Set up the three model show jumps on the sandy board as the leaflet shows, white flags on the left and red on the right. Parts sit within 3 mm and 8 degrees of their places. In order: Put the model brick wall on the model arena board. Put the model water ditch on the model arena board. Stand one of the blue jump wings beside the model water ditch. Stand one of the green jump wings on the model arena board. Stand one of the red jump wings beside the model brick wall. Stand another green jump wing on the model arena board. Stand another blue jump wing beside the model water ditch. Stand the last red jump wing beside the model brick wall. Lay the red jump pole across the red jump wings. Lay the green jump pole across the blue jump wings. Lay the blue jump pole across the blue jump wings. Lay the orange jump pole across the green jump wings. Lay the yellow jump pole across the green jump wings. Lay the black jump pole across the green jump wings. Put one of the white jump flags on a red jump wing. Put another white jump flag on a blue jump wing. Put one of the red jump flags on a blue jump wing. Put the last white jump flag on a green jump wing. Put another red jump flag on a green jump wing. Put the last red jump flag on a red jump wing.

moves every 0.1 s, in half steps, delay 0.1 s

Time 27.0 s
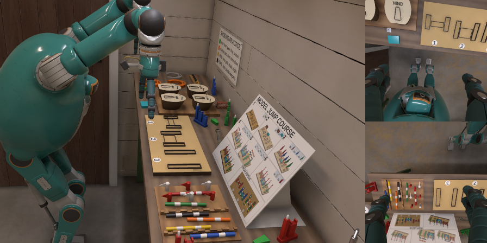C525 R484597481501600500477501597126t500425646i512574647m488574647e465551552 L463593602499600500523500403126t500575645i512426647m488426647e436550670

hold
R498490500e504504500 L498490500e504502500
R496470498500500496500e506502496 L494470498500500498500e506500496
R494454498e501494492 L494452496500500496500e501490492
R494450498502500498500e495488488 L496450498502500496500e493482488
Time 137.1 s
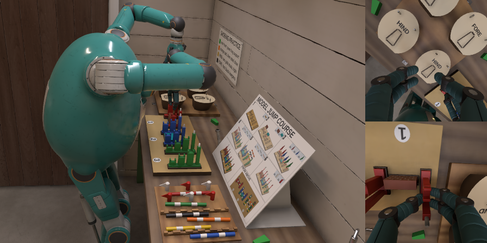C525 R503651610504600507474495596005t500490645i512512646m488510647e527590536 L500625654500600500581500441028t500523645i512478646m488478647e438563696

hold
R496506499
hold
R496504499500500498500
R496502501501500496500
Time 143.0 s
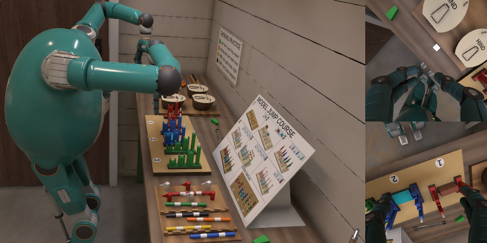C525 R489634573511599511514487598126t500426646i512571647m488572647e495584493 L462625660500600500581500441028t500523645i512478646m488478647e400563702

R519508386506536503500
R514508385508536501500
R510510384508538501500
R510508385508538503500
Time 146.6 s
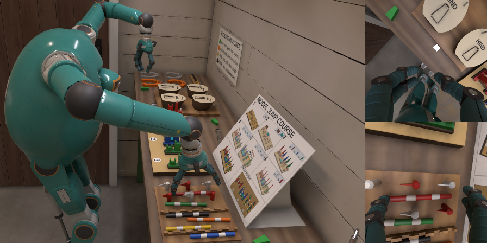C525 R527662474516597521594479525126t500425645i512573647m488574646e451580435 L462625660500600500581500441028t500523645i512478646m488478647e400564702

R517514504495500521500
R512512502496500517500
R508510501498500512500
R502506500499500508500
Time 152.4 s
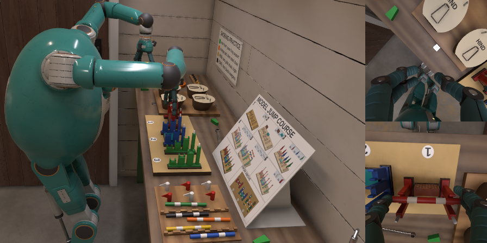C525 R499646597500600499475501597117t500430646i512557649m488570646e495588523 L462625660500600500581500441028t500523645i512478646m488478647e400563702

R500512500
R500510500
hold
hold
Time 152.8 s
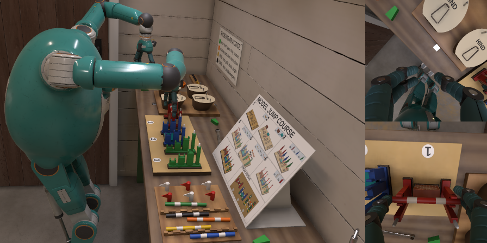C525 R499648597500600499475501597117t500430646i512557649m488570646e495589523 L462625660500600500581500441028t500523645i512478646m488478647e400563701

Rt500505501m500492502
Rt500499500m500500501
Rt500499500i500502500m500502500
Rt500497500i500503500m500503500
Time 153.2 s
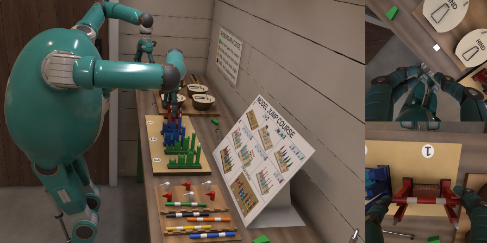C525 R499648597500600499475501597119t500428645i512557649m488571646e495589522 L462625660500600500581500441028t500523645i512478646m488478647e400563702

Rt500497500i500505500m500503500
Rt500496500i500510500m500503500
Rt500498500i500511499m500501500
Ri500509498
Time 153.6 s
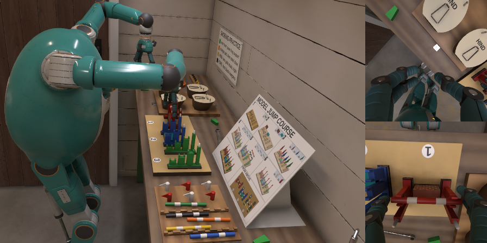C525 R499648597500600499475501597126t500424645i512566649m488575646e495590523 L462625660500600500581500441028t500523645i512478646m488478647e400563702

Ri500506499m500499501
Ri500504499
R500486498
R499464492
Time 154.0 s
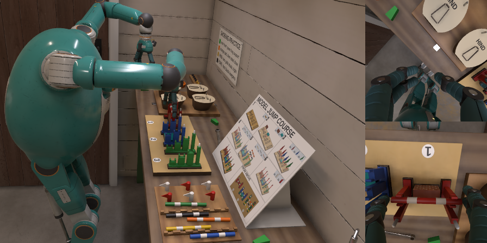C525 R499648597499600499475501597126t500424645i512574647m488574646e495590523 L462625660500600500581500441028t500523645i512478646m488478647e400563702

R495458464502508500500e507472461
R491474420506518501500e510482410
R491492388508528503500
R489504376510532503500
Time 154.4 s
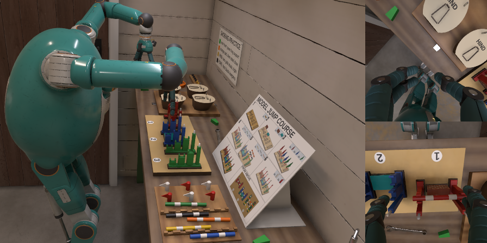C525 R498641585500600502485498599126t500424645i512574647m488574647e496585512 L462625660500600500581500441028t500523645i512478646m488478647e400563702

R487510377510534503500
R487510379511538505500
R489510380513540508500
R490510380513540508500
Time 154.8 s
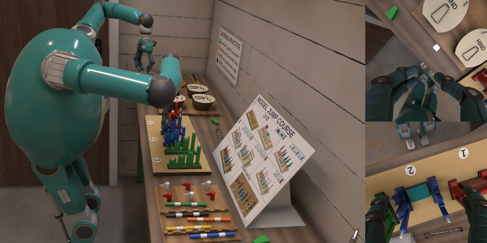C525 R496643558499599512513489599126t500424645i512574647m488574647e492588480 L462625660500600500581500441028t500523645i512478646m488478647e400563701

R491510380513542508500
R491510380514544510500e400474375
R491510380514544512500e388462388
R494510382514542512500e385454411
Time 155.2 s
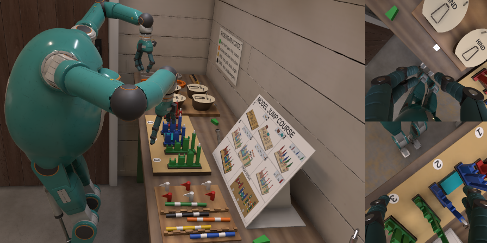C525 R494645532498597523545480587126t500424645i512574647m488574647e473586450 L462625660500600500581500441028t500523645i512478646m488478647e400563702

R500510381512542514500
R506510380512542516500
R516510381512542516500
R524512382512540516500
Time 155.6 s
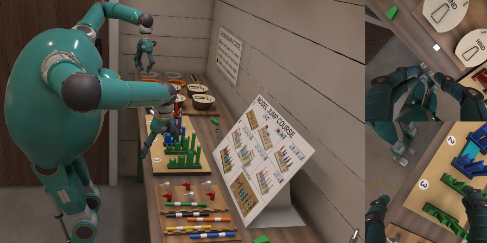C525 R494647506496594534572479566126t500424645i512574647m488574647e448575434 L462625660500600500581500441028t500523645i512478646m488478647e400564702

R534512384512538516500
R545512387510538517500
R554512392511534519500
R562514396511532519500
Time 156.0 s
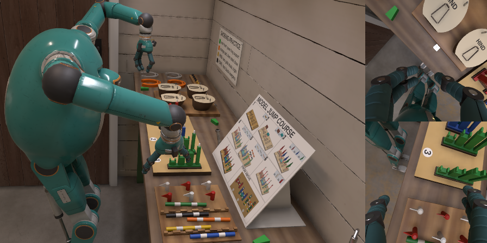C525 R503649481496590544590484540126t500424645i512574647m488574647e439569432 L462625660500600500581500441028t500523645i512478646m488478647e400564702

R564520406508528515500
R557526417506524513500
R544530435504518512500
R527534462501512506500
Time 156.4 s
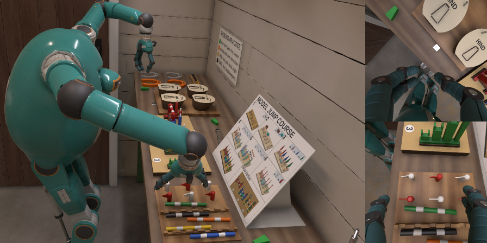C525 R515654462495585552598494520126t500424645i512574647m488574647e446579432 L462625660500600500581500441028t500523645i512478646m488478647e400564702

R514528482500506502500
hold
hold
hold
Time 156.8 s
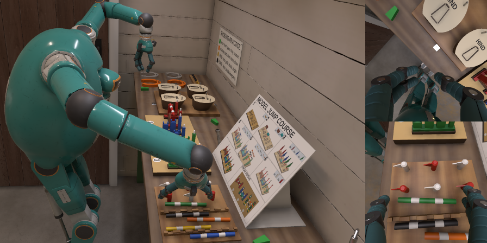C525 R518658458495585553599496516126t500424645i512574647m488574647e450585434 L462625660500600500581500441028t500523645i512478646m488478647e400564702

hold
R502514500e506502503
R504528499e509510505
R504530499e511514505
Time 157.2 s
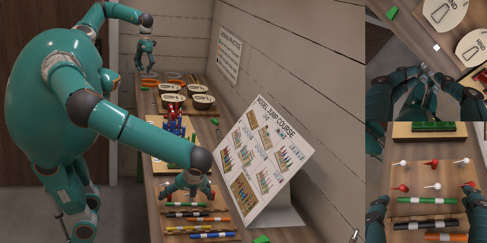C525 R518661458495585553599496517126t500424645i512574647m488574647e451585434 L462625660500600500581500441028t500523645i512478646m488478647e400563702

R502524500
R500512502
hold
hold
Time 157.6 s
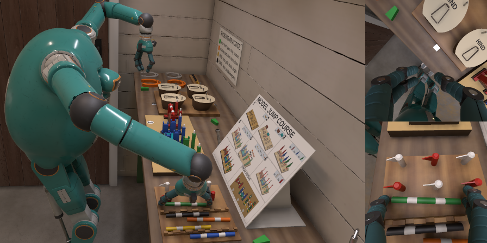C525 R519665458495585553599495516126t500424645i512574647m488574647e452587435 L462625660500600500581500441028t500523645i512478646m488478647e400563702

hold
Rt500510501i500492500m500492500
Rt500506501i500498500m500498500
Rt500506502i500496501m500496501
Rt500507503i500496502m500493503
Rt500509504i500493503m500489504
Rt500509502i500493501m500489503
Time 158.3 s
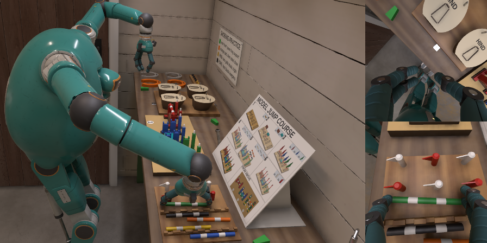C525 R519665458495585553599495516123t500430647i512569648m488571647e452587435 L462625660500600500581500441028t500523645i512478646m488478647e400563702

R500486500i500495501
R502462500
R495436511497494496500t500508502i500499500m500487503
R484418528495484491500t500508502i500499500
